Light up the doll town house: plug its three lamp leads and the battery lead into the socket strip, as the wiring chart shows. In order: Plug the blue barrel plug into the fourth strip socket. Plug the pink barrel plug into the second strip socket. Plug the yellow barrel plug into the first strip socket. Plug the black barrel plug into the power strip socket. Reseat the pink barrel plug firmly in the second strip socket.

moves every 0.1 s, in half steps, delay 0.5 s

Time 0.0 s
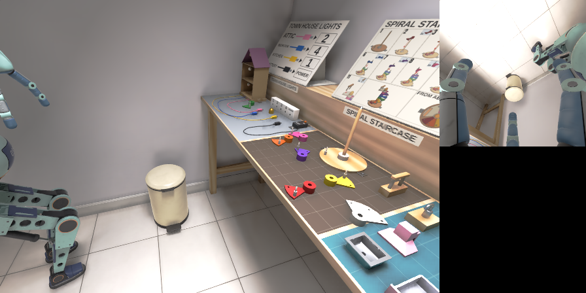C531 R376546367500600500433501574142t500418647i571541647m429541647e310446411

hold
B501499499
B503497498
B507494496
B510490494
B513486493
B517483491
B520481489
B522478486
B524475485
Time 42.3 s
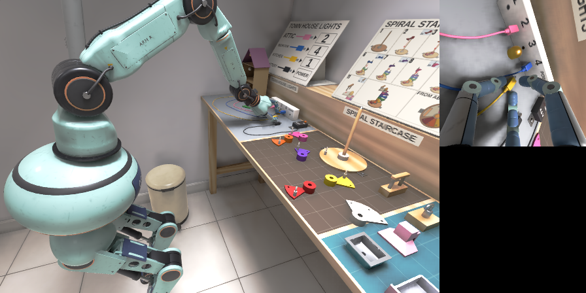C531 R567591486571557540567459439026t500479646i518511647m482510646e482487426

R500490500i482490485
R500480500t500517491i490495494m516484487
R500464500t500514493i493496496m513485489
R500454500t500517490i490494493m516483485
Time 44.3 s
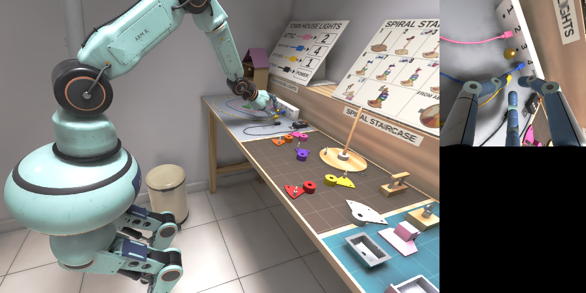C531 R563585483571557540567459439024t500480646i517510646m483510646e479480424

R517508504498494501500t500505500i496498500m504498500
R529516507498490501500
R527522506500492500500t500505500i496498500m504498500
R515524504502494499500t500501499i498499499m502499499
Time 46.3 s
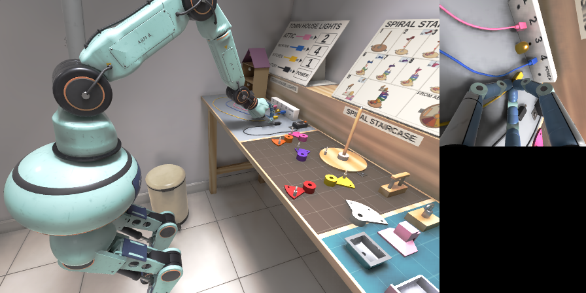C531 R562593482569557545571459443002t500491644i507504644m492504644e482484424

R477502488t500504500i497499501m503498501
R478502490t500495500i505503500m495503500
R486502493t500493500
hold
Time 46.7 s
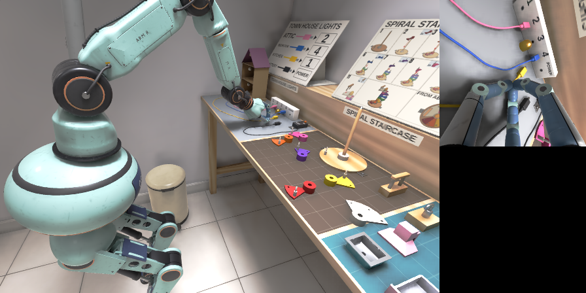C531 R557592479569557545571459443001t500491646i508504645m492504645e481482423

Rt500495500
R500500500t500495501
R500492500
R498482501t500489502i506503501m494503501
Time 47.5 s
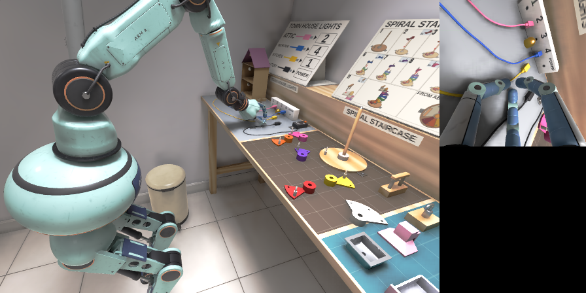C531 R552592476569557545571459443013t500486646i512507646m488507646e479479422

R487494490t500501500
R496498495500498500500
hold
hold
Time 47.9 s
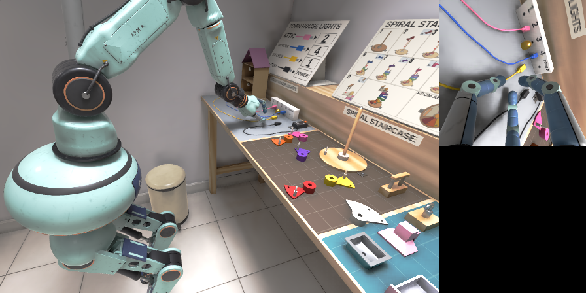C531 R550588475567557547573459445026t500477647i518510647m482510647e477476420

R523506514499508503500t500501499i499499499m502499499
R543510525499518503500t500504498i494497497m506497497
R547510530500520500500t500501500i499500500m501500500
R541510524500518500500t500503500i496498499m504498499
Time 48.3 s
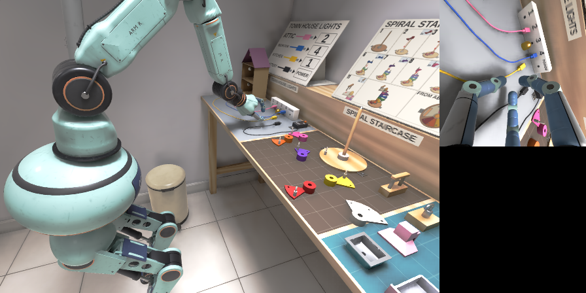C531 R548586473566557549574459447026t500479647i518510647m482510647e476473418

R531516517500512500500t500505498i494496497m506496497
R523518514t500500501i502501501m498501501
R519516514t500498501
R517510514
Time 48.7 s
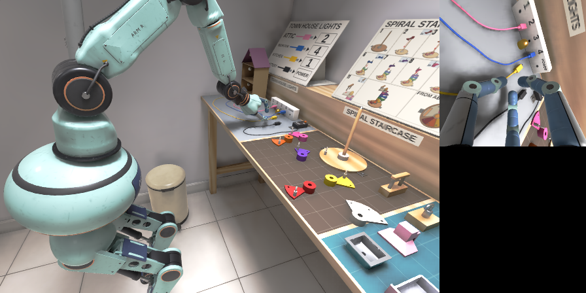C531 R554588477569558543570459441020t500481646i515509645m485509645e477476420

R517504514i502501501
R519500514
R518500512
R515500509t500501500i499499500m501499500
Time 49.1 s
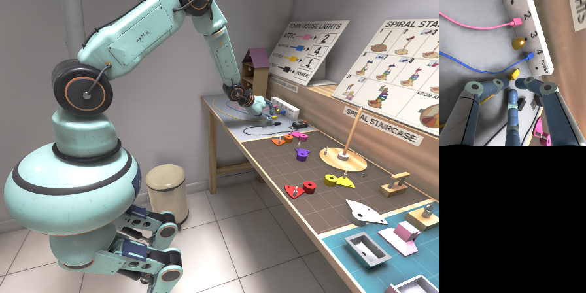C531 R561591480572558538566460437016t500483646i513508645m487508645e480482425

R509502505t500504499i494497498m506497498
R503504503t500507497i490495495m510494495
Rt500499500i500501500m499500500
Ri504502502
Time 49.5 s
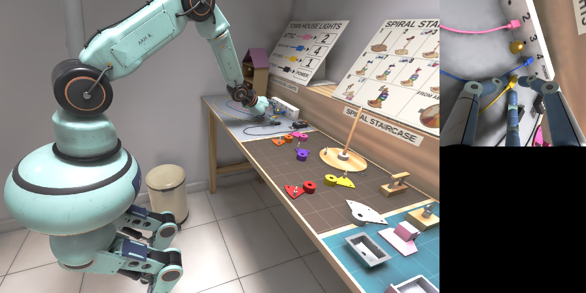C531 R565592483572558538566459437022t500481647i517510647m483510647e481485426

Rt500498501i505502503m497501502
Rt500505498i494496497m508496497
Rt500512495i484491491m516491491
Rt500512495i484491491m516491491
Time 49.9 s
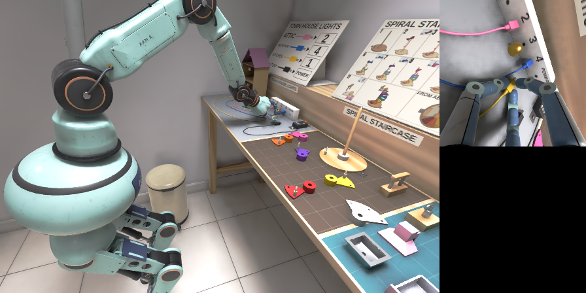C531 R567592484572558538566459437012t500485645i510506644m488508645e482486427

R499500498500502500500t500505498i497498499m505495497
R498496494500504500500
R498492490500508500500t500505498i500500501m506494497
R497494488500510500500t500506498i499500500m506493496
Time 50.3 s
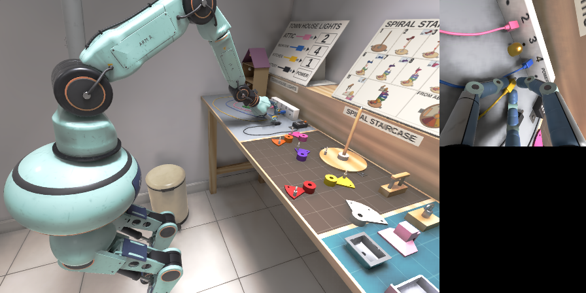C531 R566592484572558538566459437013t500485645i511507645m488508645e482486427

R497500488498508501500t500505498i499500500m505494497
R498506494t500504498i500501500m504494497
R499508498500502500500t500503499i502501501m503495498
Rt500502499i503502502m502496499
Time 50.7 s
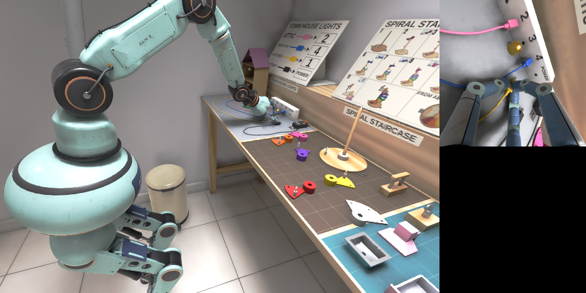C531 R566592484573558536564459435006t500486645i505503642m490509645e482486427

Rm501496499
Rt500504498i501500500m503495497
Rt500509496i493496496m510491494
Rt500515492i486492490m517488488
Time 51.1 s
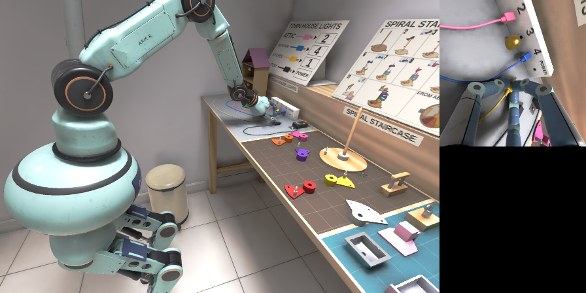C531 R566592482574558533561459432006t500486646i505503642m491509645e481485427

Rt500516491i485492489m518486486
R500500500i488493491
R500494500t500511494i494496496m514488490
R500486500
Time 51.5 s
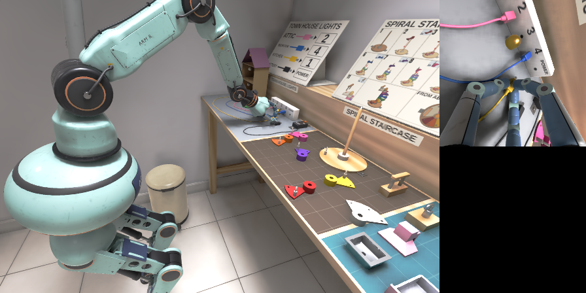C531 R566592482575558532561459432008t500486646i507504644m490509645e481486427

R500476500
R500472500
R500480500
hold
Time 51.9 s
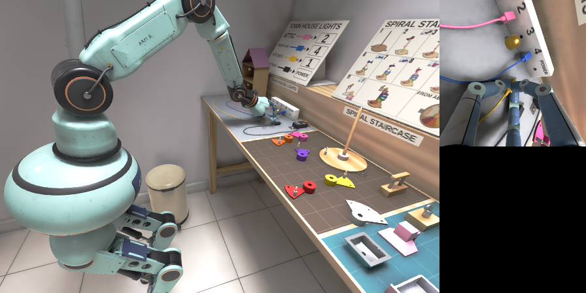C531 R566592482575558532561459432004t500487645i504502641m491509645e481486427

hold
Ri494498497m514487489
R500498504
R496482521502502495500
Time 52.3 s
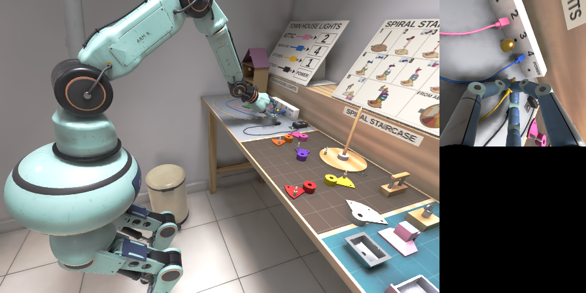C531 R566587481575558532561459432004t500487645i504502641m491509645e480483426

R493468540503504492500
R492468558502506490500
R492476569504506490500
R494486577504506490500
R495494585503508488500i495498498m514486489
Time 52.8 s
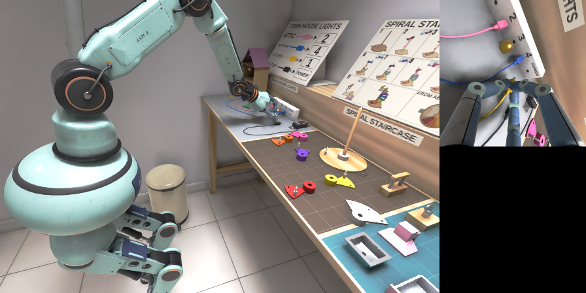C531 R566586482575558532561459432004t500487645i504502641m491509645e479482426

R495508580503508488500
R494516572504506490500t499512494i494498497m515485488
R494522561503502492500t499514492i492497495m517484486
R493528551502502495500t499516491i490496494m519483484
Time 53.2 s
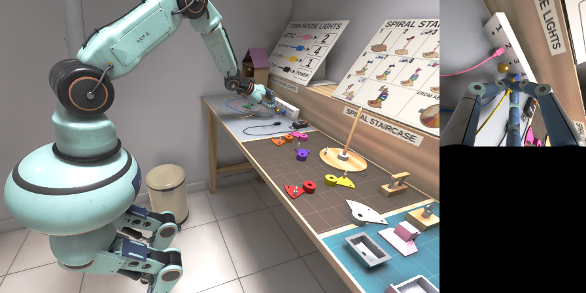C531 R565580496580551531555457428004t500487645i504502641m491509645e476483431

R496528536t499514492i492497495m517484485
R499524524501500497500t499511495i497500499m513486490
R504514514t499511495
R506508508
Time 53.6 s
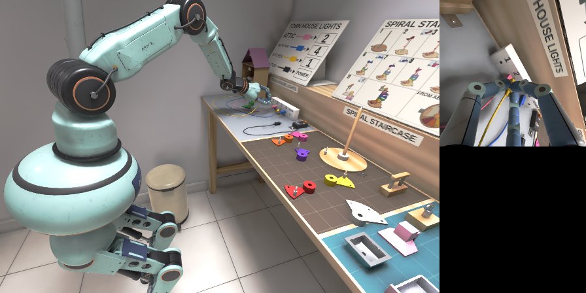C531 R564582512585544527548455425004t500487645i503502641m491509645e474493442

Rt499511494
R503502501t499510494i498500499m512486490
Rt499510495i499501500
Rt499510495
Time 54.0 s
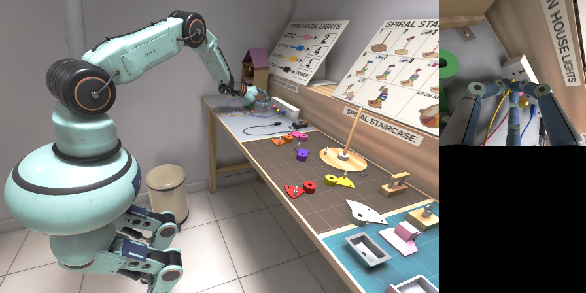C531 R563587519587542527546454424004t500487645i503502641m491508645e473503448

Rt499512493i496499498m514484488
R503500501499500503500t499516491i490496494m519482484
R505500502t499517490i490495493m520481483
R503500501499502503500t499517490
